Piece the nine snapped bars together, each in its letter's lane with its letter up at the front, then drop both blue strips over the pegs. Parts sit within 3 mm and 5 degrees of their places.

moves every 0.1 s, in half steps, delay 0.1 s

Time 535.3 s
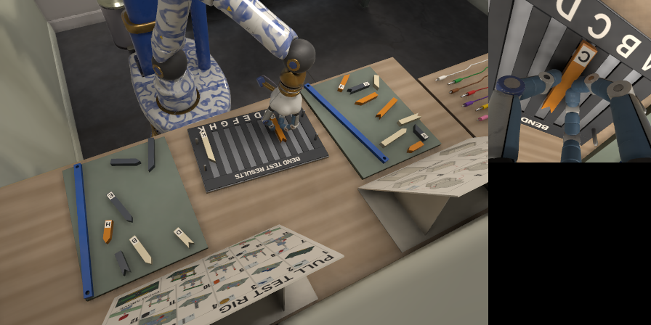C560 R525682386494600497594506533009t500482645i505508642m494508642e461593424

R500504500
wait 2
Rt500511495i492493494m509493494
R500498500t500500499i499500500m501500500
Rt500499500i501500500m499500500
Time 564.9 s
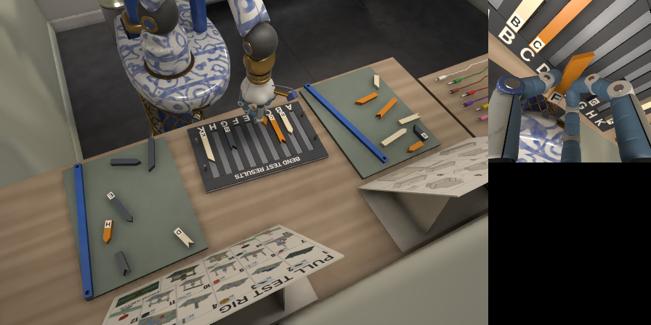C560 R506670385504600503419505442009t500482645i505508641m494508641e466552428

R450516465498540502500
R471512479498524502500e510504498
R486506491
hold
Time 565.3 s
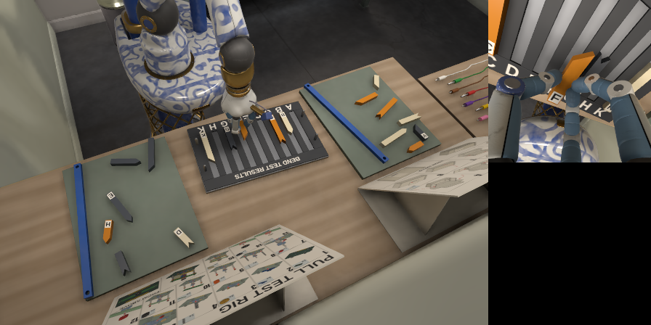C560 R496674378504600502406504466009t500482645i505508641m494508641e466552426

hold
hold
R500516502
R501532504
R500534502
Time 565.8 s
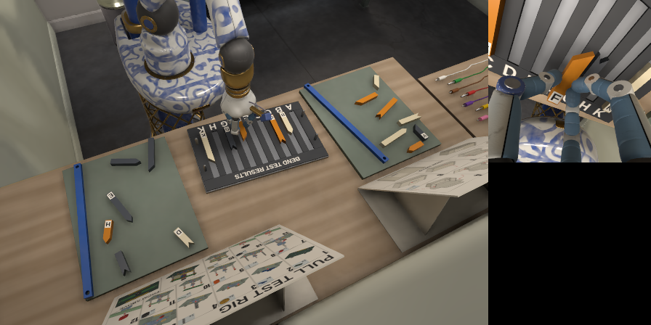C560 R496675378504600501406504466009t500482645i505508641m494508641e467552425

R500528502
R498518500
R500510500
R500508500
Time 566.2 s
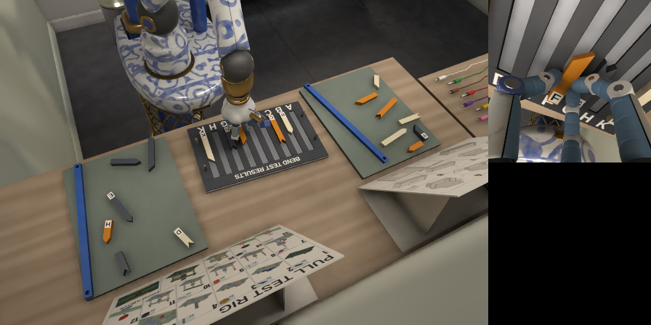C560 R496681379504600502406504466009t500482645i505508641m494508641e471555422

R500506500500500498500
R500504500
hold
hold
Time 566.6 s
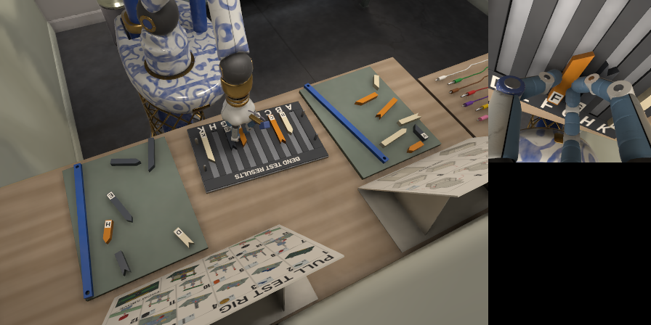C560 R496683379505600501406505466009t500482645i505508641m494508641e472555421

R500500500t500511495i492493495m508493495
R498498500t500499500i499500500m501500500
Ri501500500m499500500
Rt500499500i501501500m499501500
Rt500499499i502501499m498501499
